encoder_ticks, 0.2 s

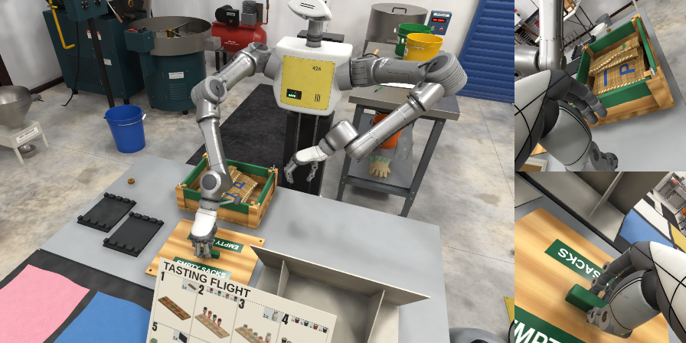R joints 88 27 -124 62 64 -27 86, 855 -128 28, 2 0 -100, 100 1 2, 11, tips 16 36 134, 28 63 135, 5 64 135, -11 46 61. L joints 103 62 -127 116 -39 5 130, 519 91 158, 3 -8 -100, -36 93 -8, 50, tips 13 -18 134, 25 -84 135, 7 -83 135, -11 -84 131. Torso joints 717. Base. Camera 1509 256 918, -76 -25 -60, -33 94 2
3046,2356,642,2751,2772,1738,3026,11,16,36,134,28,63,135,5,64,135,-11,46,61,3225,2757,599,3368,1602,2105,3530,50,13,-18,134,25,-84,135,7,-83,135,-11,-84,131,717,0,0,2048

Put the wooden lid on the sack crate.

3058,2368,646,2771,2771,1731,3027,0,22,80,109,22,42,126,5,43,124,-11,46,60,3226,2758,598,3369,1601,2104,3531,50,13,-17,134,25,-84,135,7,-83,135,-11,-84,131,717,0,0,2048
